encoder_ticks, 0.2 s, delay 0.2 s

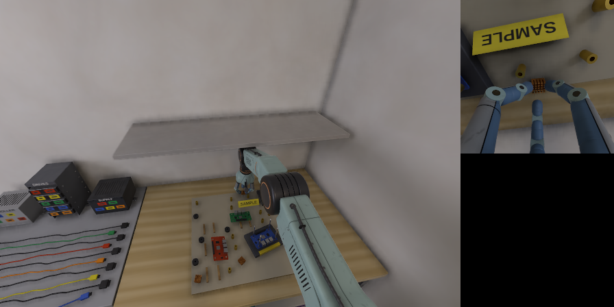R joints -1 68 41 0 59 -50, 720 12 29, 12 0 -99, 63 77 8, 26, tips 0 -16 146, 17 12 149, -22 13 146. Torso joints 313. Base. Camera 57 195 734, 81 -14 -57, -17 -99 0
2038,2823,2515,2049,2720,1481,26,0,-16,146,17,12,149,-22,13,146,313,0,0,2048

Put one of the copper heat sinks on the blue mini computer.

2038,2667,2844,2046,2374,1480,11,0,-12,145,13,6,148,-22,13,146,313,0,0,2048
